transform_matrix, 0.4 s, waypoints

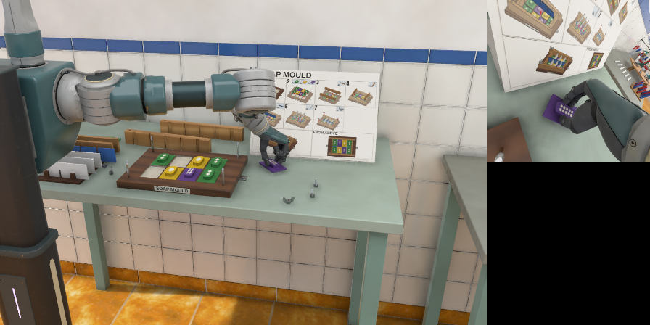R 522 -491 23, 0 0 -100, 60 -80 0, 21, tips 15 27 124, 24 62 126, 6 63 125, -10 40 63, -21 39 56. Base. Camera -892 -689 669, 89 19 -42, 20 -98 -1
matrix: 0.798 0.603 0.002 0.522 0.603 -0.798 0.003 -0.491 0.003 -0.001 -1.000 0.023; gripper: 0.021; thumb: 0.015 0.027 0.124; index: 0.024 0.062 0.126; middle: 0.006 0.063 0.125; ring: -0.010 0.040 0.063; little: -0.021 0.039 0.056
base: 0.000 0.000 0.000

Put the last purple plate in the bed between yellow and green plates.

matrix: 0.837 0.548 -0.003 0.515 0.548 -0.837 -0.007 -0.461 -0.007 0.004 -1.000 0.093; gripper: 0.007; thumb: 0.016 0.043 0.120; index: 0.023 0.053 0.123; middle: 0.005 0.056 0.122; ring: -0.010 0.040 0.059; little: -0.021 0.040 0.053
